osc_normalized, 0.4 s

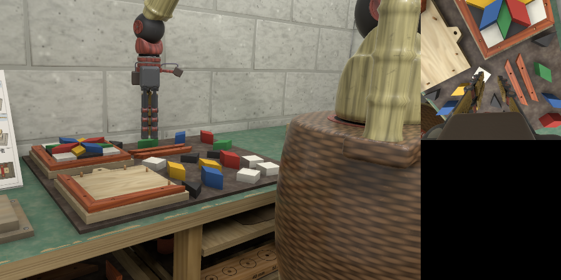R 650 54 970, -1 0 -100, 82 -57 -1, 34. Base. Camera -138 673 1186, 65 -73 -23, -74 -67 5

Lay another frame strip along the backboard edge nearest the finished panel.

[0.206, -0.515, -0.116, 0.000, 0.005, 0.531, 0.48, 0.000, 0.000, 0.000]
